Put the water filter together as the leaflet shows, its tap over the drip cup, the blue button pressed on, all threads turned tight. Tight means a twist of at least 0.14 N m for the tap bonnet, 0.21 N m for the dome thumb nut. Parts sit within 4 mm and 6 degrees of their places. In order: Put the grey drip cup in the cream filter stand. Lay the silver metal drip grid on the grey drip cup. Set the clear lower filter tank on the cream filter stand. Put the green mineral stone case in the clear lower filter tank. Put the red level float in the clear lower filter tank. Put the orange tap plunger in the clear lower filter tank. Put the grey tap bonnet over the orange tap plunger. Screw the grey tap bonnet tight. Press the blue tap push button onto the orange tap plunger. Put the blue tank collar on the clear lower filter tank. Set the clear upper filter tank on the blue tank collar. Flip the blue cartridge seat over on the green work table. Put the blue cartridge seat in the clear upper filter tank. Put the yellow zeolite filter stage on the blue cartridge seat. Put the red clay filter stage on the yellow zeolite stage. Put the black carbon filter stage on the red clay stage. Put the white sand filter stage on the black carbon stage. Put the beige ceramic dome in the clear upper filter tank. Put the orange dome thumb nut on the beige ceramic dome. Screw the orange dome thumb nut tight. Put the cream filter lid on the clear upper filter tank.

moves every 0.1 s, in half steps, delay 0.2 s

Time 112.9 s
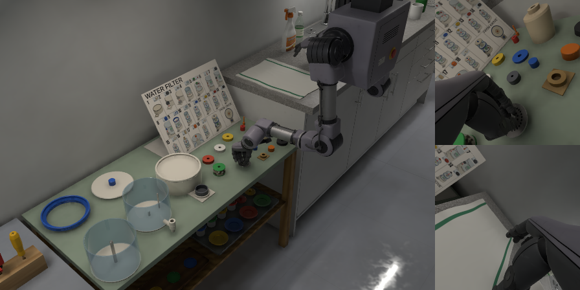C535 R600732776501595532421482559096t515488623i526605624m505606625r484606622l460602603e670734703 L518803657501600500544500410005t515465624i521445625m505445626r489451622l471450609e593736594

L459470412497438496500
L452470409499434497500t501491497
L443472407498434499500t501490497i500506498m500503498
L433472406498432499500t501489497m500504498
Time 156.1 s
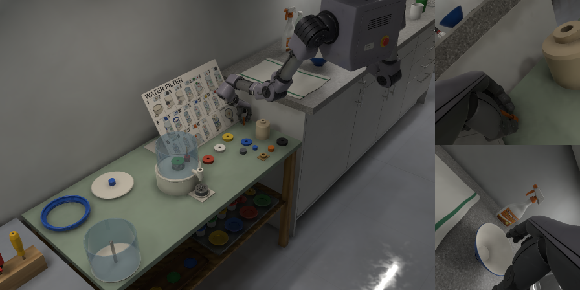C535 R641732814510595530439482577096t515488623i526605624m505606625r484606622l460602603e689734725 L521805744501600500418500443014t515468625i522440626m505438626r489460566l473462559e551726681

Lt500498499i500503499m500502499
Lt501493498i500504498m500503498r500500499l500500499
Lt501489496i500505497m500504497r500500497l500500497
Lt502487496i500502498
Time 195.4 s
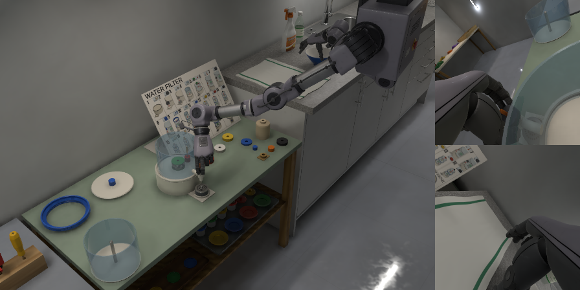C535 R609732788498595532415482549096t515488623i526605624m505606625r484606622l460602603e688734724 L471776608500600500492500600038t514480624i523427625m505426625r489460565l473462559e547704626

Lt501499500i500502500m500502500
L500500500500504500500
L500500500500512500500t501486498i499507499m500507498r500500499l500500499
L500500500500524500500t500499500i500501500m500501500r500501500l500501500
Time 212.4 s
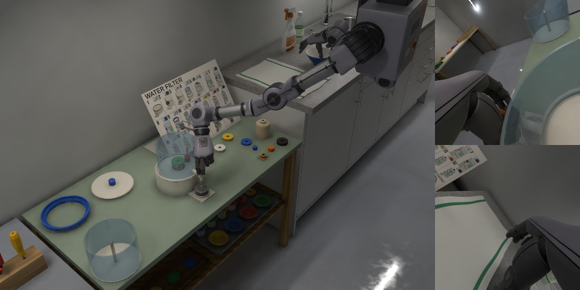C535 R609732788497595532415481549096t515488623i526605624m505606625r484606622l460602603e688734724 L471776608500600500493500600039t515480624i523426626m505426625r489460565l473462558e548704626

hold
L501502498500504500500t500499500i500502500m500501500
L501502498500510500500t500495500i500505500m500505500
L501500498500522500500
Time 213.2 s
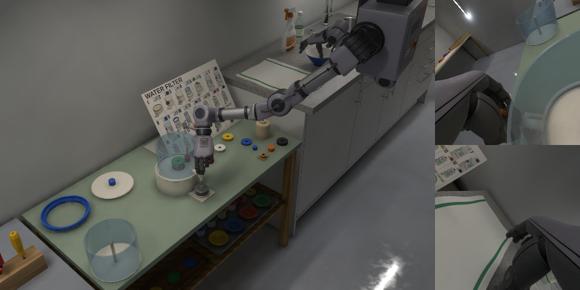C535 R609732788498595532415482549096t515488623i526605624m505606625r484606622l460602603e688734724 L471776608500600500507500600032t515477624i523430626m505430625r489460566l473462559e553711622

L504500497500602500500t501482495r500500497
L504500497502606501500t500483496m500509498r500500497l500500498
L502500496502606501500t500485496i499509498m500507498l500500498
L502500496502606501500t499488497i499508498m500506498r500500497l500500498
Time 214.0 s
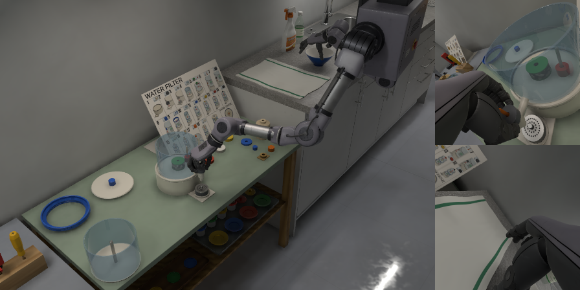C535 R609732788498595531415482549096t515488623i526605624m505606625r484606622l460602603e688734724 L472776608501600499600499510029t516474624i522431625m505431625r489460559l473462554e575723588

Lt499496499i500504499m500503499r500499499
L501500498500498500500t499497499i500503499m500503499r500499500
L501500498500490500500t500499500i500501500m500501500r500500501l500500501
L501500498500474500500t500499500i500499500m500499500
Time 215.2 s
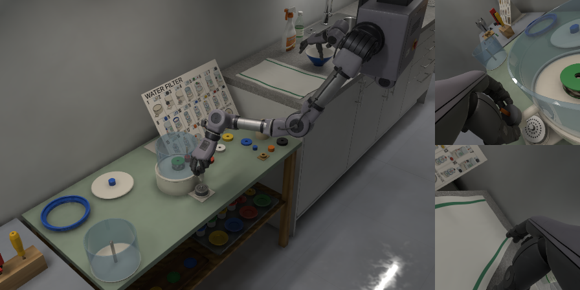C535 R610732788498595532415482549096t515488623i526605624m505606625r484606622l460602603e688734724 L471777607500600501558499581038t515479624i523427626m505426625r488458557l472460552e566722608

L500498500498430499500r500501506l500501505
L500498500498456499500r500501505l500501504
hold
hold
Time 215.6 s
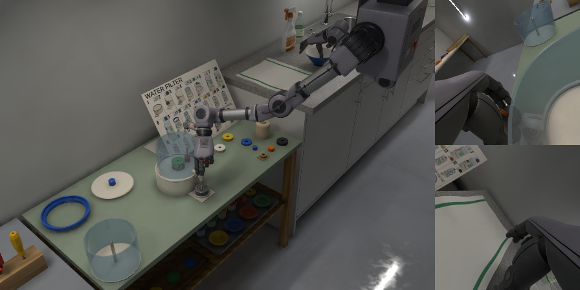C535 R609732788498595532415482549096t515488623i526605624m505606625r484606622l460602603e688734724 L471776607500600500500500600039t515480624i523426626m505426625r489459562l473462556e551709623

Ll500500501
Lt500499500i500502500m500502500
L499500502500504500500t500495500i499506500m500505500
L502500501500510500500
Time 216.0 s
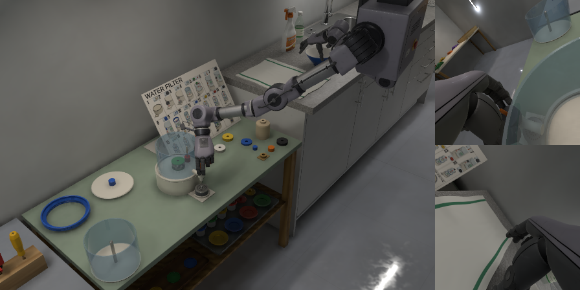C535 R610732788498595532415482549096t515488623i526605624m505606625r484606622l460602603e688734724 L471776607500600500493500600039t515480624i523426626m505426625r489460566l473462559e548705626

L502502501500520500500t500496500m500504500
L500502500500534500500t500490498i500505499m500504499l500500499
L500500500500550500500t501477493i499512496m500510496r500500497l500500497
L503500499500562500500t502470489i499515495m500514494
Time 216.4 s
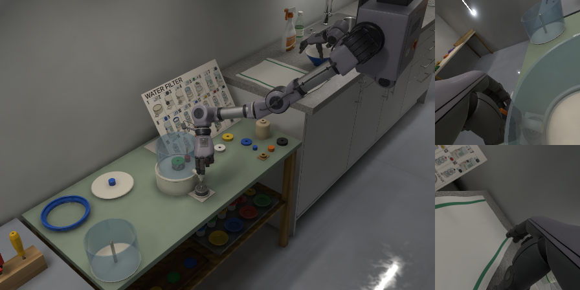C535 R609732788498595532415482549096t515488623i526605624m505606625r484606622l460602603e688734724 L471776608500600500500500600031t515477624i523430626m505430625r489460566l473462560e551708624

L503500499500568500500t502474491i499513496m500512495r500500497
L503500499500570500500t502475492i499514496m500513496r500500497l500500498
L501500498500568500500t502477493m500512496l500500498
L501500498502570501500t501479494i499513497m500511497r500500497l500500498
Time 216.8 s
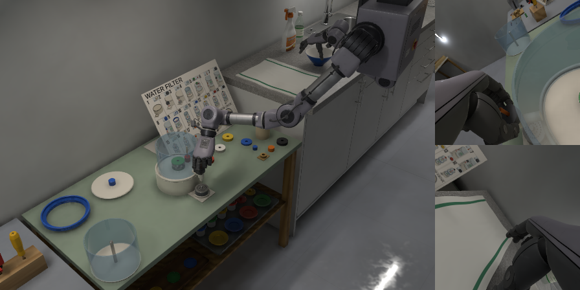C535 R609732788498595532415482549096t515488623i526605624m505606625r484606622l460602603e688734724 L471776608500600500540500592027t515474624i522431625m505431625r489460563l473462557e562719614

L501500498502570501500t501483495i499510498m500509497r500499497l500500498
L503500499500570500500t501486496i499509498m500507497l500499498
L501500498500568500500t500489497i499507498m500506498r500499498l500499498
L500500500503568499500t499490498m500505498r500499498l500499498
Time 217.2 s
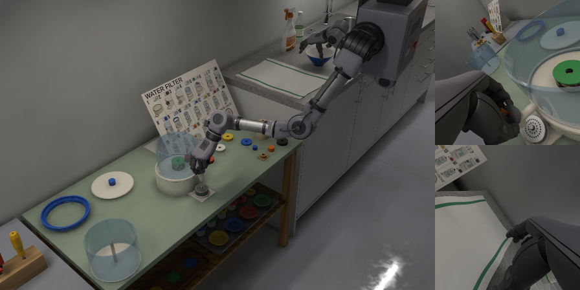C535 R609732788498595531415482549096t515488623i526605624m505606625r484606622l460602603e688734724 L472776608500600500579500562028t515474624i522431625m505431625r489460559l473462554e571725602

L500500500503570499500t498489497i499509498m500507498
L500500500502566501500t498484496i499511498m500509497r500499499l500499499
L502500501502544501500t498481495i499512497m500510497r500499499l500499499
Li499513497
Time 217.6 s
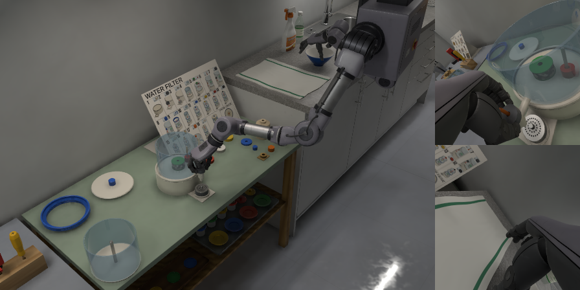C535 R609732788498595531415482549096t515488623i526605624m505606625r484606622l460602603e688734724 L472776608500600500598500518029t517475624i523430625m505431625r488458557l473461552e575724589

Lt499483496i499513497m500507498
L501500503500498500500t498484496i499511498m500506498
hold
L501500503500500500500i499512497
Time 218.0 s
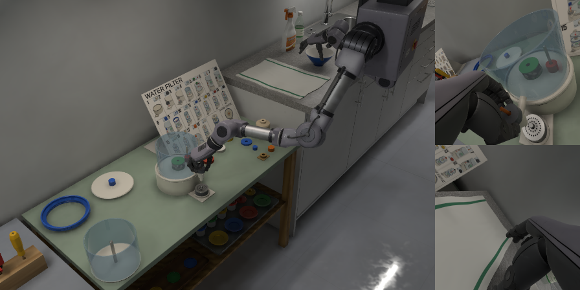C535 R609732788498595531415482549096t515488623i526605624m505606625r484606622l460602603e688734724 L472776607500600500600500499028t516474624i523430626m505433625r488457556l472460551e575722584

hold
hold
L501502503501498498500t499490498i499507499m500504499
L501500503501494498500t500498500i500501500m500501500
L500500504502486501500t500501500i500499500m500499500
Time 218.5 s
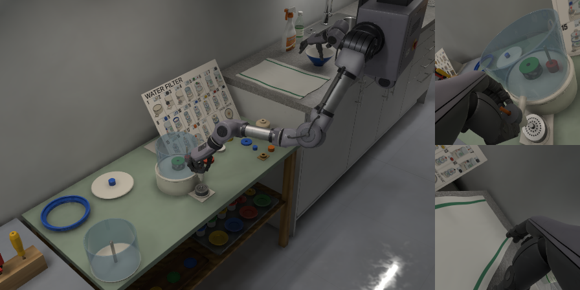C535 R609732788498595532415482549096t515488623i526605624m505606625r484606622l460602603e688734724 L472776607500600499600500500028t516474624i523430626m505433625r488457556l472460551e575722585

L500502504502472501500
L500502504503442499500i500499500m500499500
L497502505501416498500t500501500i500499500
L497502505500400500500t501504500i500496500m500497500
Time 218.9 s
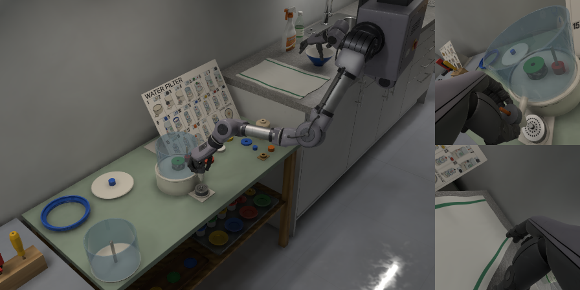C535 R610732788498595532415482549096t515488623i526605624m505606625r484606622l460602603e688734724 L472776607500600500599500514032t515476624i523428626m505430625r488457556l472460551e575723587

L498500504500396500500t501504500m500496499
L499500502500394500500
L497498501498402499500t500501500r500501502l500501502
L499498502496434500500t499500500i500501500r500501505l500501504
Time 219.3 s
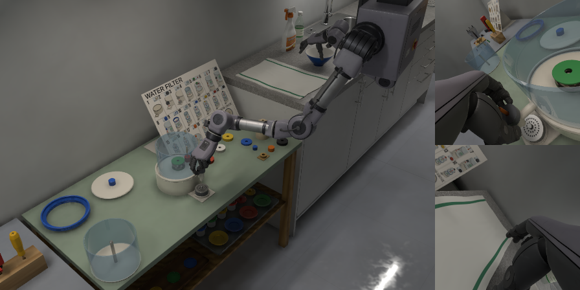C535 R610732788498595532415482549096t515488623i526605624m505606625r484606622l460602603e688734724 L472777608500600502568499573039t516479624i523425626m505427625r488457556l472460551e570724603

Lt499500500m500500501r500503506l500501504
Lr500502506l500501505
Li500501499r500501505l500501504
Lt500498500i500504499m500502500r500500504l500501504
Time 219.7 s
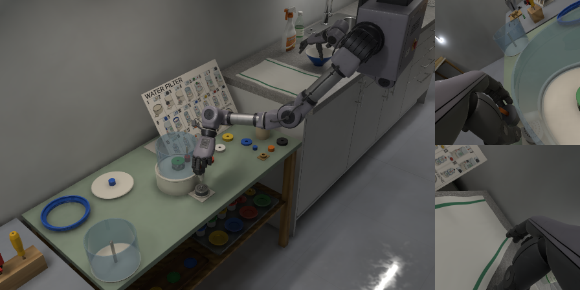C535 R609732788498595532415482549096t515488623i526605624m505606625r484606622l460602603e688734724 L472777608500600500536500593040t515480624i523425626m505426625r489460561l473461555e561719615

L499498502500502500500t500495500i499506500m500505500
L500500500m500506500
L501500498500504500500t500499500i500500499m500501500
L500500500501506498500t500491498i500504499m500504498r500500499l500500499
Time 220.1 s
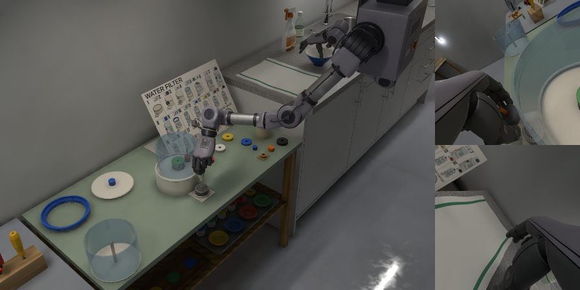C535 R609732788498595532415482549096t515488623i526605624m505606625r484606622l460602603e688734724 L471776608500600500537500593033t515477624i523429626m505429626r489460566l473462559e561719615

L502500501500508500500t502478494i499510497m500509496r500500497l500500497
L500500500500508500500t503469489i499516496m500515494
L500500500t503470488i499517495m500515494r500500497
Lt502476492i499515496m500513495r500500497l500500498
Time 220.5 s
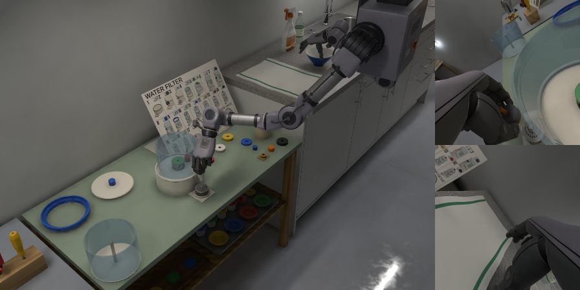C535 R609732788498595532415482549096t515488623i526605624m505606625r484606622l460602603e688734724 L472776608500600500541500591028t515473624i523429625m505431625r489460564l473462558e562720614

Lt502482495i499513497m500510497l500500498
Lt502483495i499512497r500500497l500500498
Lt501485496i499510498m500508498r500499497l500499498
Lt501488497i499508498m500507498l500499498
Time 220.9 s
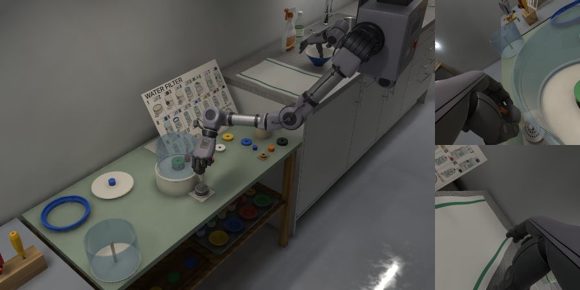C535 R609732788498595532415482549096t515488623i526605624m505606625r484606622l460602603e688734724 L472777608500600500542500591028t515473624i523430625m505431625r489460561l473462555e562720614

L500500500502506501500t502481495i499512498m500510497r500499498l500499498
L500500500502516501500t502475492i499515497m500512496r500499498l500499498
L500500500500522500500t502473490i499516496m500513495
L499500502500524500500t503469488i499518494m500514494r500499499l500499499
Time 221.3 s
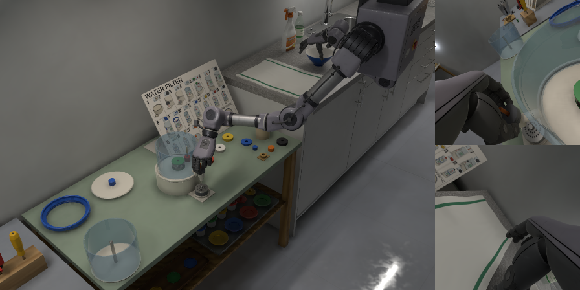C535 R609732788498595532415482549096t515488623i526605624m505606625r484606622l460602603e688734724 L472776608500600501544500590028t516474624i523430625m505432625r488459557l473461553e563720613

L499500502500526500500t502466486i498520494m500516494r500498499l500499499
L499500502500526500500t502465485i498521493m500517493
L499500502500520500500
L499500502500512500500
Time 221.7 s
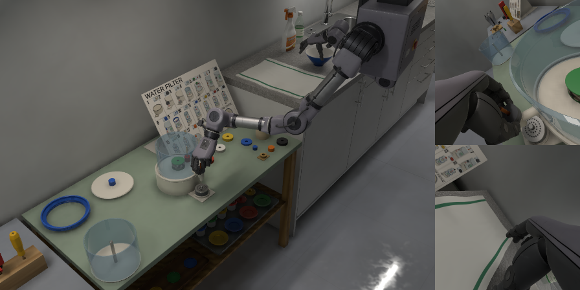C535 R610732788498595531415482549096t515488623i526605624m505606625r484606622l460602603e688734724 L472776608500600500559500581027t518473624i523430625m505432625r488457556l472460551e566722609

Lt500465485
hold
hold
L499498502t499481494i499511497m500508497
